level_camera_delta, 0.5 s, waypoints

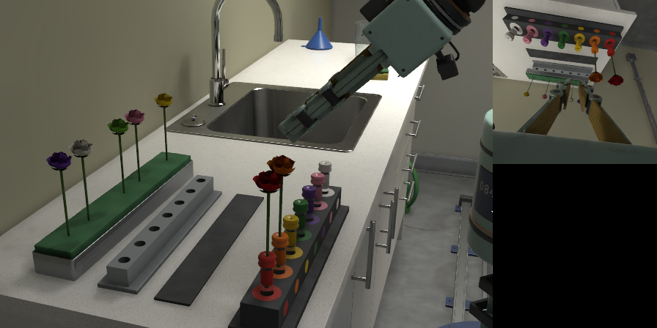R 77 290 877, -67 71 23, -32 0 -95, 22. Base. Camera 562, 0 38 93, 100 0 0

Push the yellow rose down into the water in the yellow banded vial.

R417541675501501500500 B500500500
